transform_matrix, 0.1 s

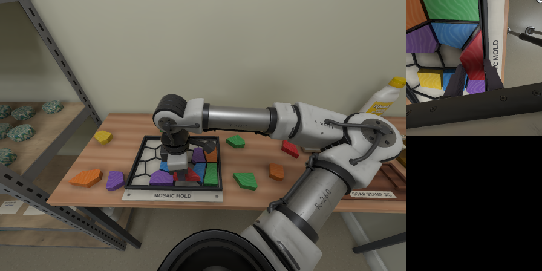R 502 132 71, 0 0 -100, -96 -28 0, 34. Base. Camera 250 15 502, 69 13 -71, 19 -98 0
matrix: 0.277 -0.961 -0.004 0.502 -0.961 -0.277 -0.001 0.132 0.000 0.004 -1.000 0.071; gripper: 0.034
base: 0.000 0.000 0.000

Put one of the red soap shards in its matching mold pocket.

matrix: 0.277 -0.961 -0.007 0.500 -0.961 -0.277 0.001 0.132 -0.003 0.007 -1.000 0.067; gripper: 0.031
